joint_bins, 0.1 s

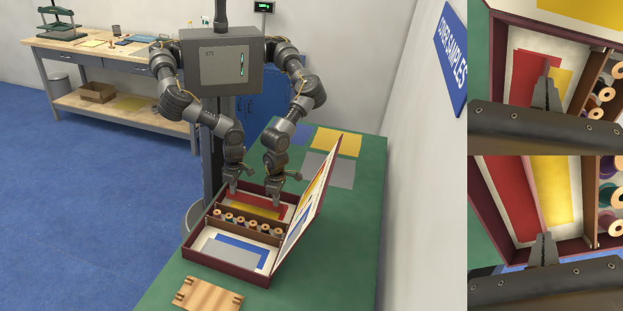R joints 84 -1 -119 86 -60 -3 121, 474 -27 867, 0 0 -100, 83 -56 0, 2. L joints 85 5 -122 69 -60 2 32, 580 128 867, 5 7 -100, 82 -57 0, 2. Torso joints 836. Base. Camera 1513 -232 1752, -82 16 -56, 19 98 0

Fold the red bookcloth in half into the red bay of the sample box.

126 128 127 124 130 129 124 3 126 125 127 120 129 130 125 0 128 128 128 128
